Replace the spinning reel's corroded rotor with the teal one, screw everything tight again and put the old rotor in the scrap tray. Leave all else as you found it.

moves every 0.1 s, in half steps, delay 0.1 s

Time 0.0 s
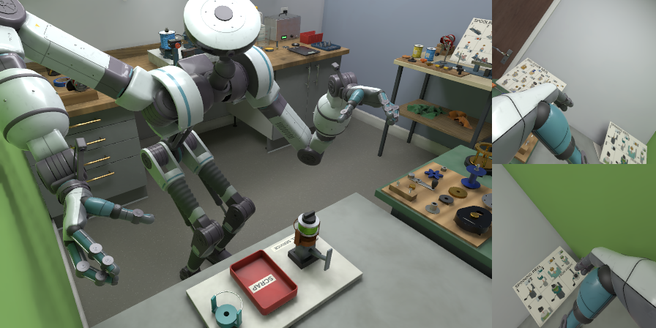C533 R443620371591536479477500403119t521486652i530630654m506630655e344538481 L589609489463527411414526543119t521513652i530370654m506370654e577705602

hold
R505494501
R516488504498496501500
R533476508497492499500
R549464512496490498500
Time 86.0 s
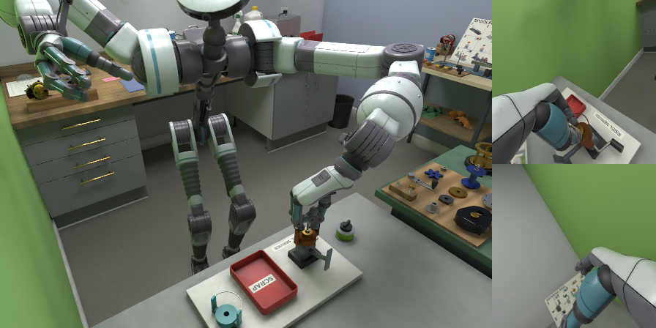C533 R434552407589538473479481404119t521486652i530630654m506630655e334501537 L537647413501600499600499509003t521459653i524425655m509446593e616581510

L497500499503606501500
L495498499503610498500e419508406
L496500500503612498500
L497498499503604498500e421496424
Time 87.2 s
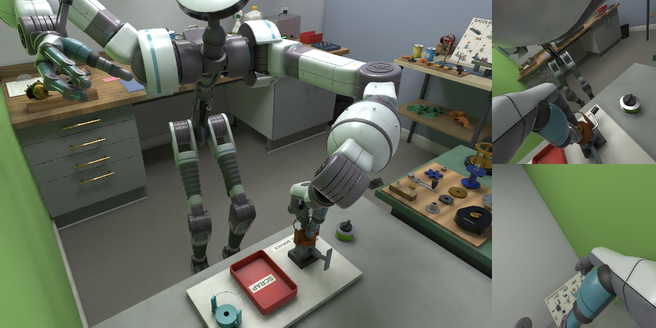C533 R434551407589538473479481404119t521486652i530630654m506630655e334501537 L537649413501600499541499409000t521458654i524432656m509446593e592584484

Lt501491498i501503498m500500497
L503524498500496500500m500501496
L503524498500486500500m500500496
L502524499501466502500m500500496
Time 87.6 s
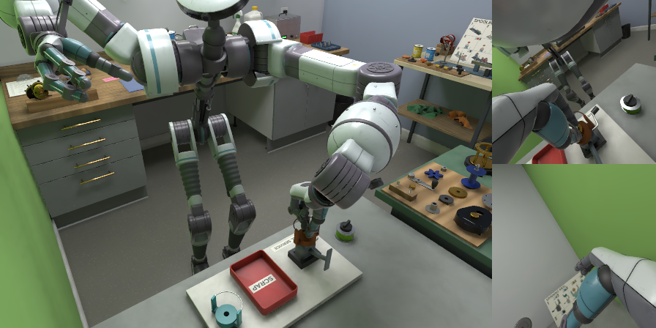C533 R434552407589538474479481404119t521486652i530630654m506630655e334501537 L537649413501600499545499410000t520457654i525430655m509446589e593584485

L502524499501442502500e537516529
L503524498500416500500e556510550
L503524498500398500500e573510573
L504524500499390503500e581506587
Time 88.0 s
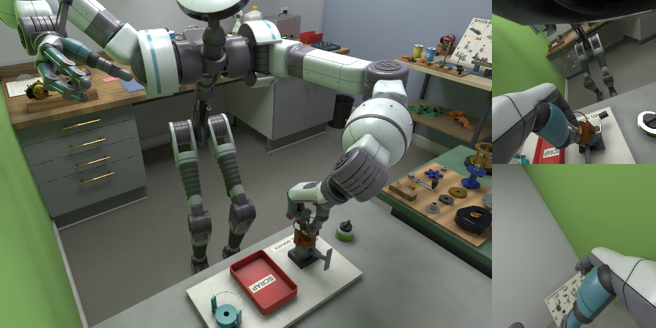C533 R434551407589538474479481404119t521486652i530630654m506630655e334501537 L537649413502600500586498449000t518457653i525432655m509446586e603585494

L506524499499390503500e577502589
L504524500499396503500e568494585
L504524500498404504500e558482579
Re502494499 L505524501498416504500e543472567
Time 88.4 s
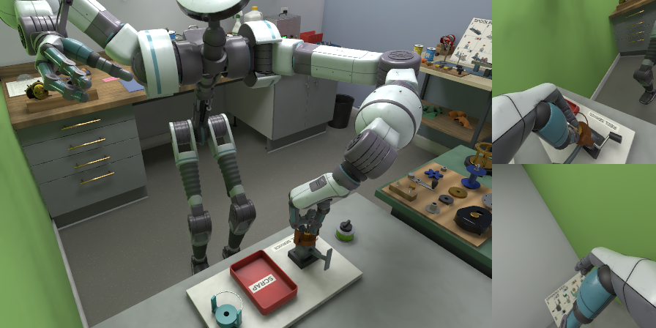C533 R434552407589538474479481404119t521486652i530630654m506630655e334503537 L537649413502600500597498523000t516456653i525433654m509446586e617580511

L505524501498426504500e530464552
L504524502498432501500
L504524502500436500500
L504524502500442500500
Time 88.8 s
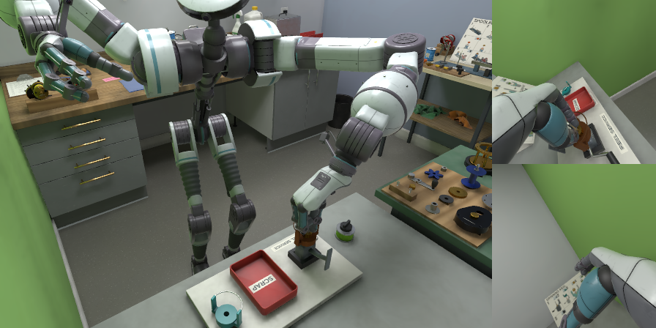C533 R434551407589538474479481404119t521486652i530630654m506630655e334501537 L537649413501600500574499568000t516456653i525432655m509446586e620570519

L504524502500444500500
L502524503500446500500e499478505
L502524503500444500500e508524505
L502526503502438499500e511558498
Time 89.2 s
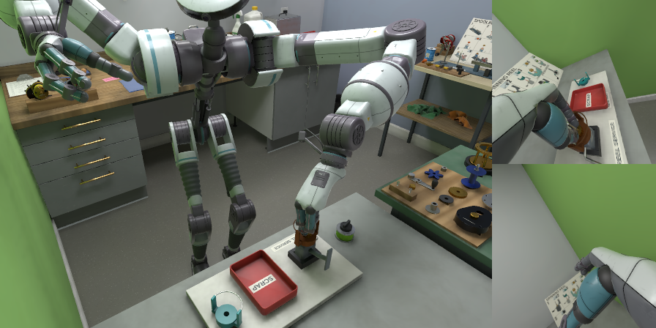C533 R434551407589538474479481404119t521486652i530630654m506630655e334501537 L537649413500600500541500591000t515455653i525432655m509446586e621565521

L502526503502434499500e507578493
L502524503502430499500e501588483
L502524503502418499500e484568463
L499526503501408497500e465534439
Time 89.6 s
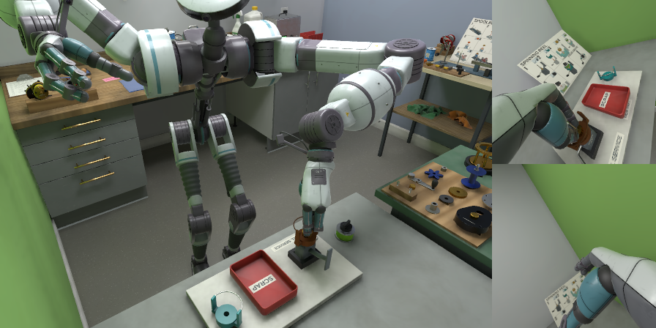C533 R434551407589538473479481404119t521486652i530630654m506630655e334501537 L538648413499600500489500599000t516455653i525431655m509446586e621579518

L499526503501398497500e449516421
L498524504503394498500t504496499i500502499m500500499e439514411
L498524504503410498500t502499500i500501500e439514420
L497522502504434495500t500501500i500501500m500500501e446514435
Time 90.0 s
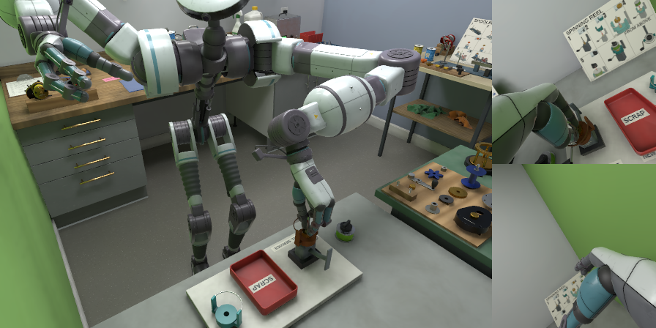C533 R434552407589538473479481404119t521486652i530630654m506630655e334501537 L538648413499600498427501568000t516454653i525431655m509446586e611581503

L498506501505460497500i500499500m500500501e466506460
L499490503504482500500t501502500
L499486503503512498500t501502500i500498500
L498490501502542499500t501503500i500497500e526484531
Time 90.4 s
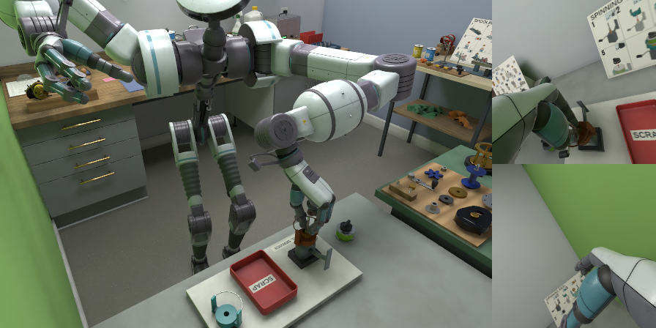C533 R434552407589538474479482404119t521486652i530630654m506630655e334502537 L538647413500600500418500557000t516456653i525430655m509446587e607581499

L500498500500574500500t501503500i499496500m500500501e548490560
L502498499500596500500
L504500500501604502500t502501500m500500503e563502588
L503500498500602504500t503500500e552490581
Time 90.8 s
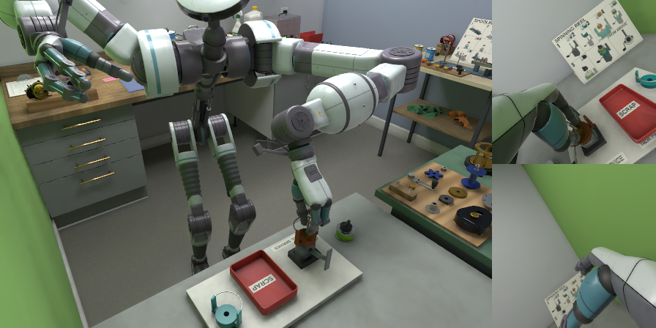C533 R434552407589538474479481404119t521486652i530630654m506630655e334502537 L538647413502600501469499595003t517459653i524426655m509446588e617579512

L502498499499592505500t503500500m500500503e537486564
L500496500498580504500i500499500m500500503
L500500500500574504500t502500500e517484532
L499500498500570504500m500500502e504458514
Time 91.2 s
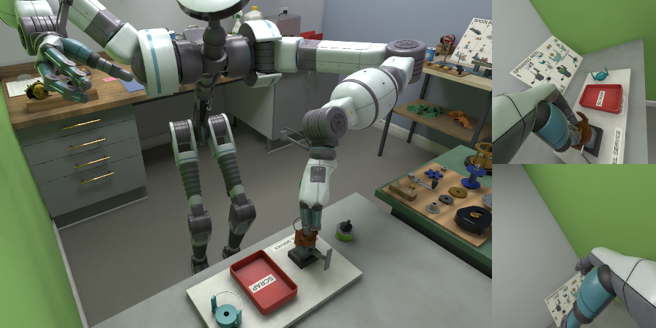C533 R434552407589538474479481404119t521486652i530630654m506630655e334501537 L537647413502600501531499595003t520459653i524425655m509446592e623576522

L502496496499564505500
Re503496501 L501496497500562504500e499508498
L502502499502560503500
L501500497501562502500
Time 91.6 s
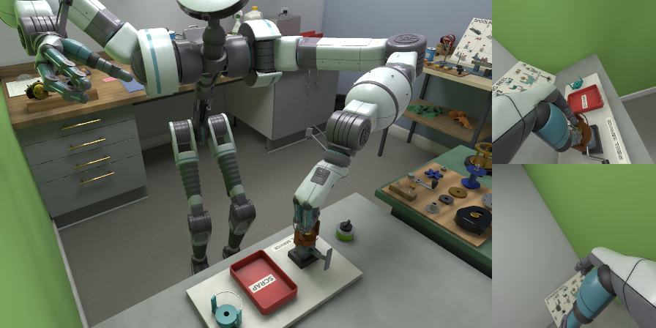C533 R434552407589538474479482404119t521486652i530630654m506630655e335501537 L538647413501600500571499571003t521459653i524425655m509446593e622575521

L499500498501568502500t500499500i500501500
L497500499501570502500t500498499i500503499m500500497e480538463
Re497504499 L497500499503576501500t500498500m500500496
L497500499503588501500
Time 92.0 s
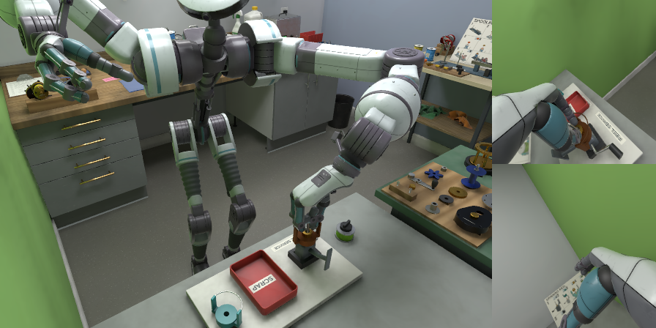C533 R434551407589538473479481404119t521486652i530630654m506630655e335500537 L538646413501600499597499526000t522457652i524428654m509446590e619583514

L498504501503598501500t500502501i500497501m500500503e444530419
L499498498503606501500m500500503
L497498499503610498500e419502406
L496500500503612498500m500499501
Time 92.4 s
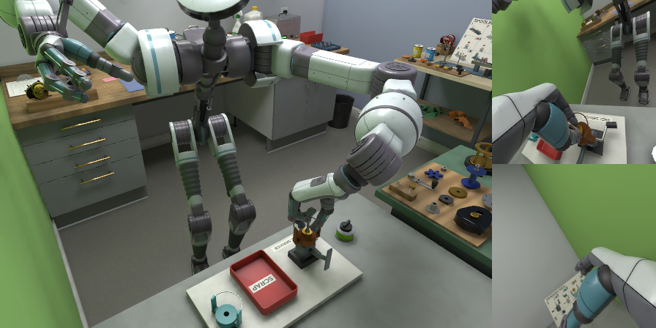C533 R434552407589538473479481404119t521486652i530630654m506630655e335501537 L537647413499600498587500451003t521459653i524425655m509446592e606589497

L496498500503604498500e421490424
L497504502504582495500
L498510501502556496500t500497500i500503500e457480463
Re498506501 L500524500502526496500t500495500i500505500e476488480
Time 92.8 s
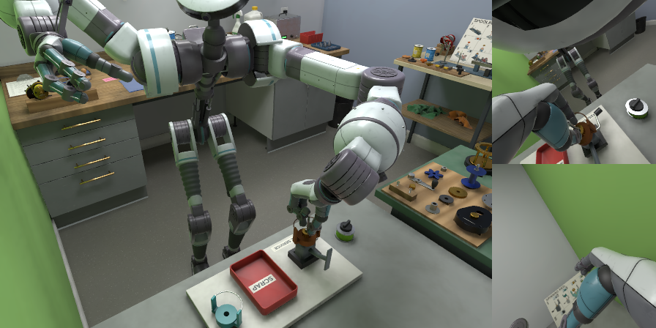C533 R434552407589538474479482404119t521486652i530630654m506630655e335500537 L537648413499600499543500410003t521459653i524425655m509445593e593587485

L502526499
L501522502t500501500i501505500
Li501506500
Li501507500
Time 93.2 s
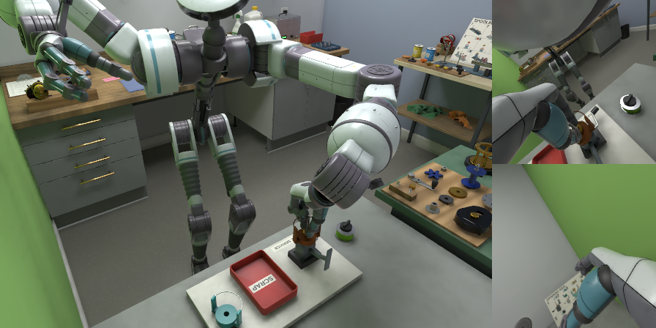C533 R434551408589538473479481404119t521486652i530630654m506630655e334501537 L537649414500600499541499409002t521459653i524429656m509445593e592586484

Lt501497500i501503499
Lt501494499i501505498m500500497
Lm500501496
L502524496500494500500t501493498i501506498
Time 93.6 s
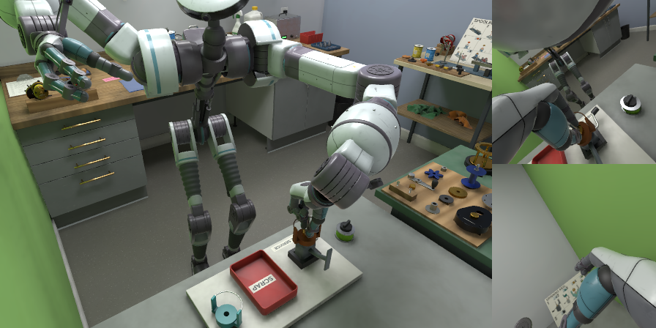C533 R434551407589538473479481404119t521486652i530630654m506630655e335501537 L537649414501600500541499409001t521459654i525430656m509445591e592586484

L502522496500478500500t501493499m500500496
L503522498500458500500
L503524498501432502500e545514538
L505524497501406502500e565512561
